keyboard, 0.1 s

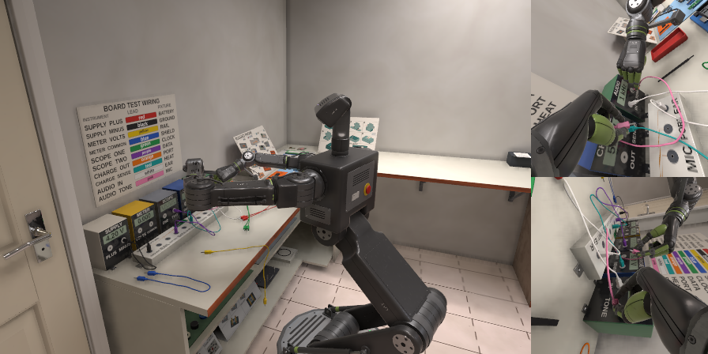R -264 581 1569, -68 71 17, -42 -19 -89, 0, tips 10 36 124, 17 56 125, 7 45 63, -10 43 56, -22 42 51. L -314 531 1422, -22 93 29, -3 29 -96, 2, tips 14 -34 125, 17 -56 126, 6 -45 63, -10 -43 57, -22 -42 51. Base. Camera 665, -1 32 95, 100 2 0

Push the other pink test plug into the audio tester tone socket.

R> thumb 0 2 -1 L> x2
